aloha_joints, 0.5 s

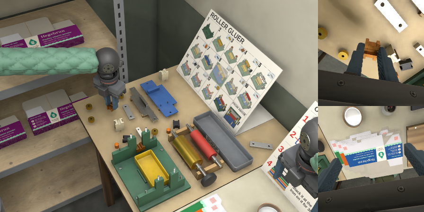R joints 98 28 -85 100 -82 97 -107, 751 2 303, 0 0 -100, 0 -100 0, 110. L joints 85 93 -94 110 87 -81 43, 566 683 79, 0 0 -100, 44 -90 0, 24. Torso joints 625. Base. Camera 226 -247 1103, 35 59 -73, 87 -49 1
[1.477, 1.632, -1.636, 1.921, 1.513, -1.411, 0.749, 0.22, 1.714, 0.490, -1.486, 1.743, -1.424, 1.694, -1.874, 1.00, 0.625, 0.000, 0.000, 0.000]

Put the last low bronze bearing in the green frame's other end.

[1.495, 1.571, -1.538, 2.086, 1.542, -1.527, 0.846, 0.00, 1.714, 0.488, -1.486, 1.742, -1.424, 1.695, -1.873, 1.00, 0.625, 0.000, 0.000, 0.000]
